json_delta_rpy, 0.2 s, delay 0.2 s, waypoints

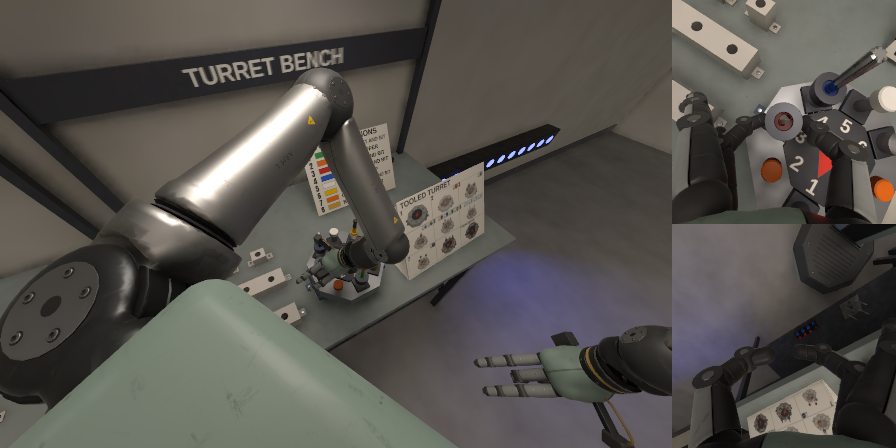R 372 -265 202, -3 5 -100, -51 86 6, 18, tips 0 -19 129, 23 102 129, 0 17 131, -23 102 129. L 399 271 126, 2 59 -80, 100 -1 2, 34, tips 0 26 144, 23 -89 140, 0 -26 146, -23 -78 145. Base. Head 32 50. Camera 120 40 752, 54 35 -77, 54 -84 0

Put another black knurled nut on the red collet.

{"right": {"position": {"x": 0.1, "y": 0.3, "z": 0.0}, "rotation": {"roll": -0.5, "pitch": -0.6, "yaw": 0.5}, "thumb": {"thumb_x": 0.0, "thumb_y": -0.5, "thumb_z": 0.1}, "index": {"index_x": 0.0, "index_y": 0.0, "index_z": -0.1}, "middle": {"middle_x": 0.0, "middle_y": 0.9, "middle_z": 0.0}, "ring": {"ring_x": 0.0, "ring_y": 0.1, "ring_z": -0.1}}, "left": {"position": {"x": 0.0, "y": 0.0, "z": -6.0}, "grip": 0.16, "thumb": {"thumb_x": 0.0, "thumb_y": -23.9, "thumb_z": -9.0}, "index": {"index_x": 0.0, "index_y": 0.0, "index_z": 0.1}, "middle": {"middle_x": 0.0, "middle_y": 36.6, "middle_z": -16.6}, "ring": {"ring_x": 0.0, "ring_y": -0.2, "ring_z": -0.1}}, "base": {"forward": -0.4, "left": 0.3, "turn_left": 0.1}, "head": {"pan": -0.8, "tilt": 0.0}}
